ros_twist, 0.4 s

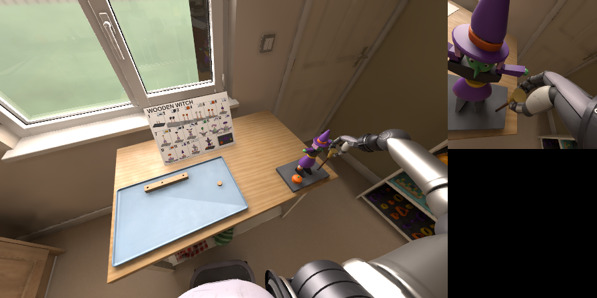R 484 -541 161, 4 22 -97, 97 -24 -2, 22, tips 12 21 105, 19 56 106, 5 55 105, -8 34 55. Base. Head -7 49. Camera 128 -13 658, 66 -8 -75, -13 -99 0

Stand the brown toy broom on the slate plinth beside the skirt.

twist: {linear: {x: 0.002, y: -0.001, z: -0.022}, angular: {x: 0.00, y: 0.00, z: 0.00}}
gripper: {position: 0.019}
thumb: {thumb_x: 0.000, thumb_y: 0.000, thumb_z: 0.000}
index: {index_x: 0.000, index_y: 0.000, index_z: 0.000}
middle: {middle_x: 0.000, middle_y: 0.000, middle_z: 0.000}
ring: {ring_x: 0.000, ring_y: 0.000, ring_z: 0.000}
cmd_vel: {linear: {x: 0.000, y: 0.000}, angular: {z: 0.000}}
head: {pan: 0.00, tilt: 0.00}
